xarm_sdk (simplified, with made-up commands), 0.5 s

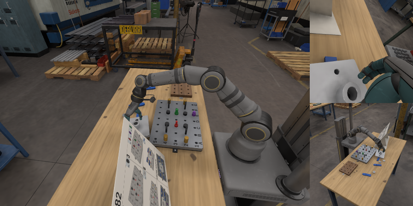R 590 -70 69, -15 -3 -99, 72 68 -13, 54, tips 13 6 105, 18 72 105, 4 72 106. Base. Camera 408 481 633, 11 -78 -61, -99 -13 -1
arm.set_servo_cartesian([589.6, -69.5, 69.2, -172.4, -4.4, 132.6])
arm.set_gripper_position(565)
arm.move_thumb(12.8, 6.0, 104.8)
arm.move_index(18.2, 72.2, 105.2)
arm.move_middle(3.7, 72.3, 105.5)
base.move(0.0, 0.0, 0.0)

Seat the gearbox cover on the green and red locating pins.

arm.set_servo_cartesian([586.4, -70.5, 47.4, -172.4, -4.4, 132.6])
arm.set_gripper_position(568)
arm.move_thumb(12.5, 5.5, 104.3)
arm.move_index(18.8, 73.0, 105.9)
arm.move_middle(3.7, 72.3, 105.3)
